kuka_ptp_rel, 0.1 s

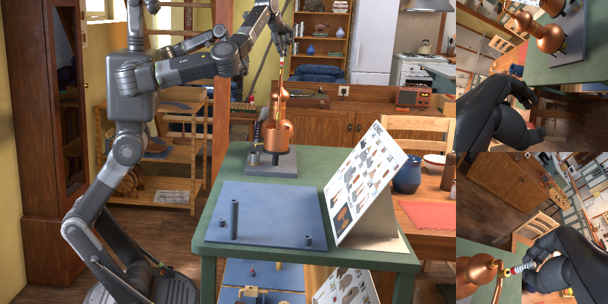R joints 103 3 -54 58 74 -83 -8, 564 70 437, 23 -1 -97, 50 86 11, 3, tips 15 37 124, 24 58 126, 6 52 125, -10 43 56, -22 42 51. L joints 82 86 -57 97 110 -76 -52, 424 449 302, 29 14 -95, -52 85 -3, 36, tips 15 -21 124, 24 -72 126, 7 -72 126, -10 -40 66, -21 -39 60. Torso joints 365. Base. Camera 283 -1830 609, 4 95 -30, 100 -3 3

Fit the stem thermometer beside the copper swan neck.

R: GRIP(0.0)
